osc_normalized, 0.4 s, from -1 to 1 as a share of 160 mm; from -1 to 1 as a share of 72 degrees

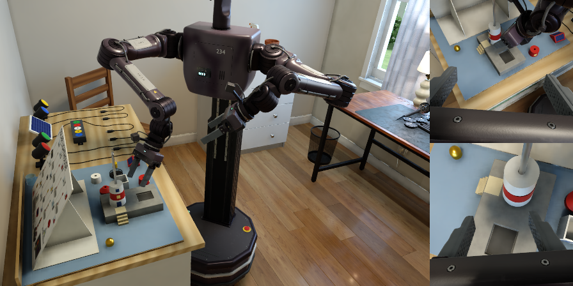R 539 -122 135, 52 -22 -83, -40 -92 0, 68. L 491 130 364, 17 -75 -63, -98 -19 -4, 110. Base. Camera 1403 462 879, -82 -28 -50, -35 94 5

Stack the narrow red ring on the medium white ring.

[-0.094, 0.079, 0.014, 0.018, 0.083, 0.207, -0.23, 0.000, -0.002, 0.000, 0.000, 0.000, 0.000, -1.00, 0.000, 0.000, 0.000]
